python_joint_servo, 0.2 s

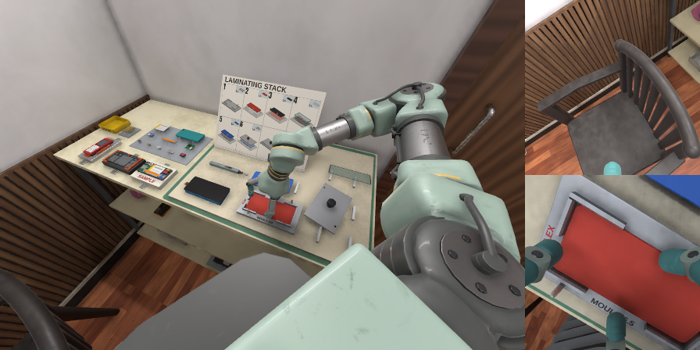R joints 94 63 -114 132 -131 74 21, 397 -257 51, 19 14 -97, -83 -50 -23, 78, tips 0 -51 146, 37 28 146, -37 25 145. L joints 119 1 81 142 56 138 101, 353 488 335, 79 20 -58, 35 -92 16, 142, tips 0 82 147, 71 -41 147, -71 -41 147. Torso joints 380. Base. Head -33 47. Camera 92 -45 574, 57 -38 -73, -55 -83 0
right.servo_j([1.648, 1.096, -1.990, 2.299, -2.292, 1.291, 0.374])
right.gripper.move(0.078)
right.move_thumb(0.000, -0.051, 0.146)
right.move_index(0.037, 0.028, 0.146)
right.move_middle(-0.037, 0.025, 0.145)
left.servo_j([2.077, 0.026, 1.410, 2.482, 0.969, 2.407, 1.766])
left.gripper.move(0.142)
left.move_thumb(0.000, 0.082, 0.147)
left.move_index(0.071, -0.041, 0.147)
left.move_middle(-0.071, -0.041, 0.147)
torso.move(0.380)
base.move(0.000, 0.000, 0.000)
head.move(-0.584, 0.816)

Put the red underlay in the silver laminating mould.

right.servo_j([1.707, 1.107, -1.967, 2.317, -2.233, 1.340, 0.338])
right.gripper.move(0.082)
right.move_index(0.041, 0.028, 0.147)
right.move_middle(-0.041, 0.026, 0.146)
